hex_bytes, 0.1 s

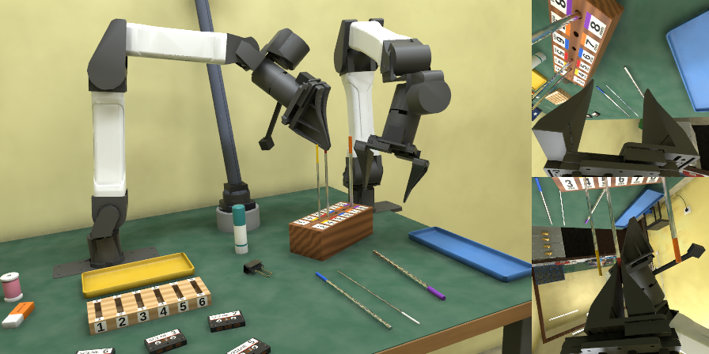R 104 151 887, 70 57 -43, 52 0 85, 4. L 216 244 863, -33 92 -19, 88 23 -43, 75. Camera 1137, -1 23 97, 100 6 0

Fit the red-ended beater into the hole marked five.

83B7FF82B800800800FFF800800800800800800000
